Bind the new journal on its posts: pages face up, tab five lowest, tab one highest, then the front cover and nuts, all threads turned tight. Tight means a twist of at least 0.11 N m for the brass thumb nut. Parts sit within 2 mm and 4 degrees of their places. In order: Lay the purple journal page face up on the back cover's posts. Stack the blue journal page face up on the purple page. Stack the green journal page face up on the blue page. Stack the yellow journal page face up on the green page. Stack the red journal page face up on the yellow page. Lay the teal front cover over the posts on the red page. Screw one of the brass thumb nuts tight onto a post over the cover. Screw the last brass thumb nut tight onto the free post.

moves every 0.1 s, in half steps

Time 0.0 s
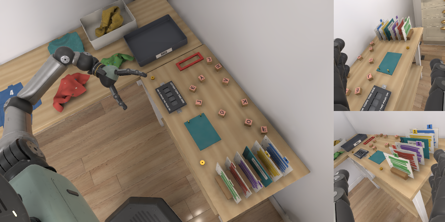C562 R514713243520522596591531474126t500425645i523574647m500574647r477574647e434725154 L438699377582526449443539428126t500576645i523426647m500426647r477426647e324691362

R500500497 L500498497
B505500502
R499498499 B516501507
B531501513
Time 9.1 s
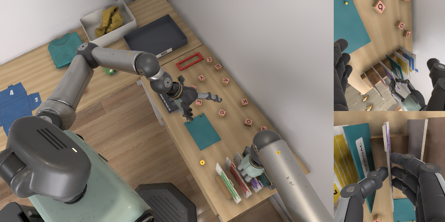C562 R545744302497600498411496455001t500491645i523509647m500509647r477509647e558642237 L506717362559581497581441509123t500571645i523430647m500431647r477431647e402670400

R496498498t500501499i500499500m500499500r500499500 L501498494500502497500
R496496498t500510495i500496498m500496498r500496498 L507498489501506492500
R495490497t500519489i500491496m500491496r500491496 L517500479504512482500
R493478498t500526485i500487494m500487494r500487494 L523500474504516476500
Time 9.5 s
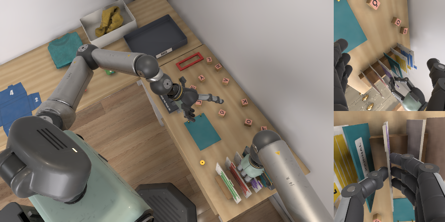C562 R544744302497600498411496455000t500491645i523508647m500508647r477508647e558642237 L508717360562578496578438506123t500571645i523430647m500430647r477430647e400673400

R494458502t500524485 L526500472506518475500
R495438507i500487494m500487494r500487494e493466501 L525500473506518475500
R493422513t500523486e486442508 L517500479502512480500
R491410520i500486494e481432515 L509498488501508489500
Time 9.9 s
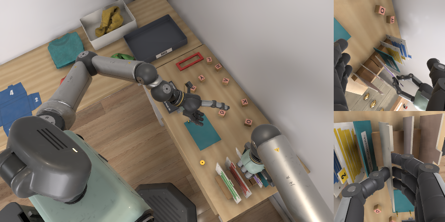C562 R543731303497600498411496455000t500494644i523508646m500508646r477508646e556634236 L514717354575565489565424493123t500571645i523430647m500430647r477430647e396681399

R489404524e475428517 L502498493501504494500
R487406526501502502500e472432517 L500500497500502497500
R487418526499504506500e471438518 L499498498
R487438526497506510500e477456523
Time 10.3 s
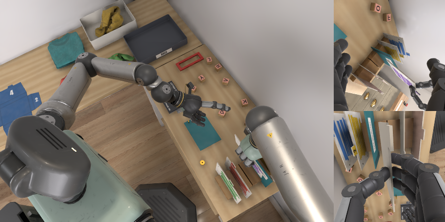C562 R541712309495600498410495456000t500494644i523508647m500508646r477508646e550619239 L515717353576563488563423491123t500571645i523430647m500430647r477430647e396682399

R488466527498512517500e492486522
R488490527500518523500e503510520
R490506526498520527500e509522518
R489510524500522528500e512528519
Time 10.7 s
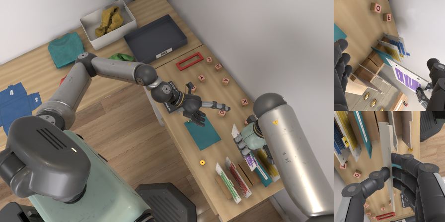C562 R539708315479598498408480467000t500494644i523508647m500508646r477508646e550619243 L515717353576563488563423491123t500571645i523430647m500430647r477430647e396682399

R487510526500522528500t500522487i500486493m500486493r500486493
R486510524500520528500
R484510525500520528500
R487510526500522528500
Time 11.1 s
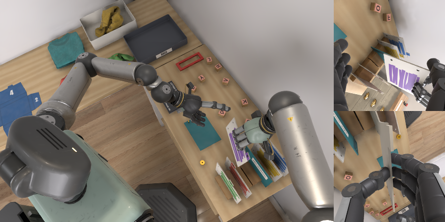C562 R535710321459591502410460482000t500494644i523508646m500508646r477508646e553626245 L515717353576563488563423491123t500571645i523430647m500430647r477430647e396682399

R487510526500522528500
R487510526500522528500
R486510524500522528500
R486510524500520528500
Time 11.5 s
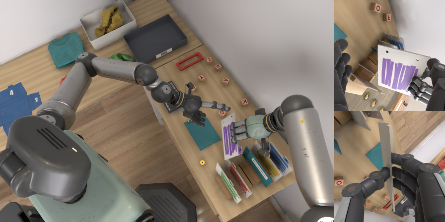C562 R532712327441580510419441497000t500494644i523508646m500508646r477508646e556635246 L515717353576563488563423491123t500571645i523430647m500430647r477430647e396682399

R486510524498520527500
R486510521499520524500
R490506516501516517500
R493502508501508512500t500521488
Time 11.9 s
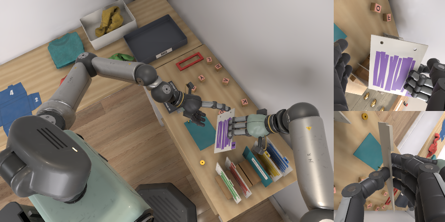C562 R530714332430570517430429508000t500494644i523508646m500508646r477508646e558643246 L515717353576563488563423491123t500571645i523430647m500430647r477430647e396682399

R495500504501504507500
R496500501
hold
hold
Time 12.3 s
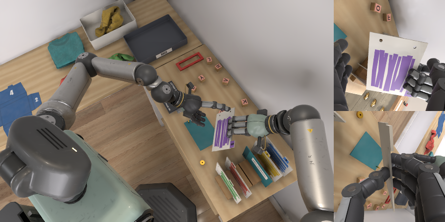C562 R529715333428567519434426510000t500494644i523508646m500508646r477508646e558645246 L515717353576563488563423491123t500571645i523430647m500430647r477430647e396682399

hold
L504500499500500497500
L514502499501500494500
L524506499501500494500
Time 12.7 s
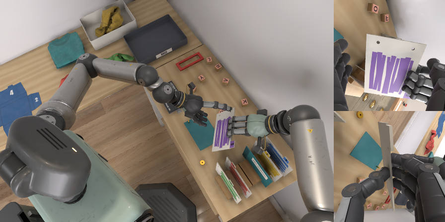C562 R529715333428567519434426510000t500494644i523508646m500508646r477508646e558645246 L517717353578561488561421491123t500571645i523430647m500430647r477430647e396683399

L532508498501502494500
L532510495501502494500
L528514496
L518510496
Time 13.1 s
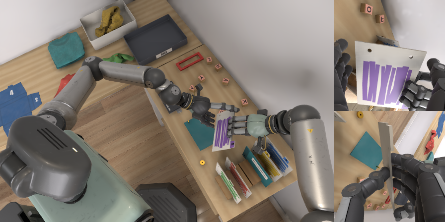C562 R530715333428567519434426510000t500494644i523508646m500508646r477508646e558645246 L524720352579559487559420490123t500571645i523430647m500430647r477430647e400686397

L509506498
hold
L498500497
Lt500498500i500502500m500502500r500502500
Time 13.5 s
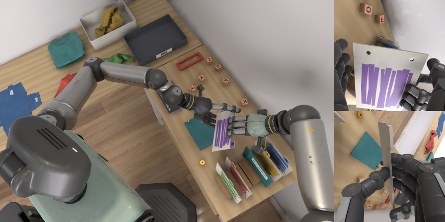C562 R529715333428567519434426510000t500494644i523508646m500508646r477508646e558645246 L525721352579559487559420490123t500571645i523431647m500431647r477431647e401687396

L499500498t500495500i500505500m500505500r500505500
Li500505500m500505500r500505500
Li500505500m500505500r500505500
Lt500498500i500505500m500505500r500505500
Rt500520489i500485493m500485493r500485493 Lt500498500i500505500m500505500r500505500
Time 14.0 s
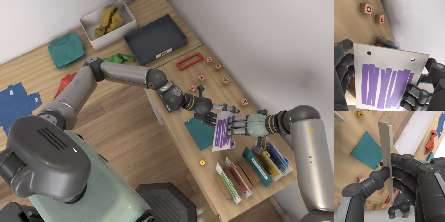C562 R530715333428567519434426510000t500493644i523508646m500508646r477508646e558645246 L525721352579559487559420490110t500566645i523439647m500439647r477437646e401687396

Lt500497499i500505500m500505500r500499500
Lt500502499i500505500m500505500r500499500
Lt500502500i500505500m500499500
Lt500499500i500501500m500501500r500501500
Lt500492502i500502501m500503501r500504501
Lt500486502i500505501m500507501r500507501
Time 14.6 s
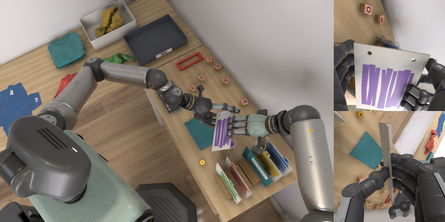C562 R530715333428567519434426510000t500493644i523508646m500508646r477508646e558645245 L525721352579559487559420490107t500565645i523442647m500440646r477438647e401687396

Lt500484502i500508501m500509501r500508501
Li500509501m500509501
Li500509501m500510501r500508502
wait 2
Rt500511496i500492497m500492497r500492497
Rt500501500i500499500m500499500r500499500
Rt500499500i500501500m500501500r500501500
hold
Rt500500499i500501499m500501499r500501499
Rt500499499
Rt500495500i500505500m500505500r500505500
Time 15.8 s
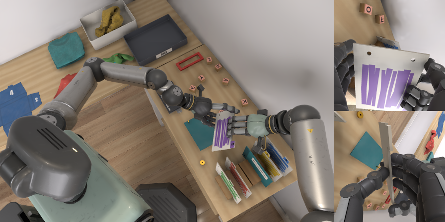C562 R530715333428567519434426510002t500491644i523510646m500510646r477510646e558645246 L525721352580559487559420490105t500564645i523443647m500441646r477439647e401687396

Rt500491500i500507500m500507500r500507500
Rt500491500i500505500m500505500r500505500
Rt500495500
hold
hold
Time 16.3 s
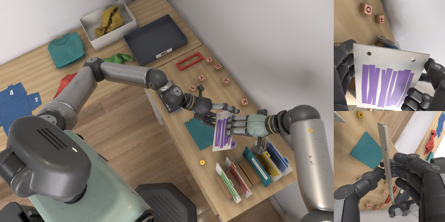C562 R529715333428567519434426510015t500483644i523516646m500516646r477516646e558645246 L525721352579559487559420490105t500564645i523443647m500441646r477439647e401687396

R502494499
R508488497
R519484492500498497500 L496500501500498500500
R531484488499494493500 L491504502498496504500
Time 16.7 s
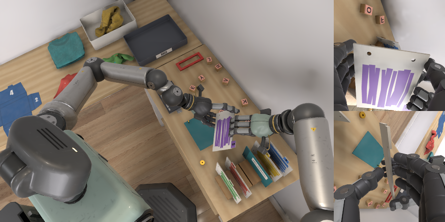C562 R533713332429568518433427509015t500483644i523516646m500516646r477516646e558643246 L525721353579560488559420491105t500564645i523443647m500441646r477439647e401687396

R537494489502490486500 L485512504497492512500
R538512487501484479500 L481520508496486521500
R539526485500480474500 L476526509494482525500
R540530483500480472500 L474528513495480527500
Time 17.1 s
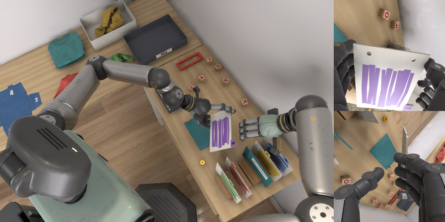C562 R543716329439578511421438499015t500483644i523516646m500516646r477516646e555636252 L521727354570571494571430501105t500564645i523443647m500441646r477439647e405684396

R539530485502480470500 L473530511495480529500
R539530485502478470500 L473530511495480529500
R539530485500478472500 L472530512494480528500
R538528487500480472500 L472530512494482528500e536474494
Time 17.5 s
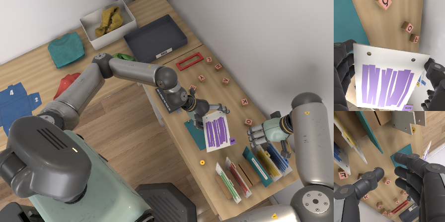C562 R552724326456589503411457484015t500483644i523516646m500516646r477516646e553632256 L515734358554584500583447516105t500564645i523443647m500441646r477439647e413681395

R540528486502480470500e497502515 L473530514495482529500e540462496
R542528482500478472500e499506511 L474528513495480529500e542460495
R547526478500478472500e501508507 L473530511495480529500e539462492
R548522483502480470500e503510500 L474530513494480528500e535466490
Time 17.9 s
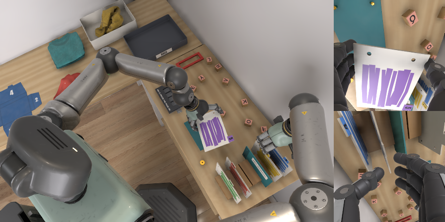C562 R563730322475597499408476469015t500483644i523516646m500516646r477516646e553632257 L509742361534594502590467530105t500564645i523443647m500441646r477439647e421673394

R546524481502480470500e502508499 L473532514494480528500e537468486
R545522482500480472500e502506499 L473532514494482528500e537470486
R537516486500484477500e503510498 L473530514495482527500e538474483
R523510490500490484500e504514499 L474530513495480527500e539478482
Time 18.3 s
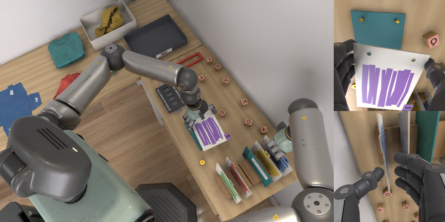C562 R573735319494600498410493457015t500483644i523516646m500516646r477516646e554634255 L503749364513599502589488544105t500564645i523443647m500441646r477439647e428666392

R512504493501494492500e503512500 L476532511496482524500e535482480
R505500496 L482532509496488518500e530486484
R499500498 L489526506499494511500e524488486
R497498500499500498500 L491518502e514494492
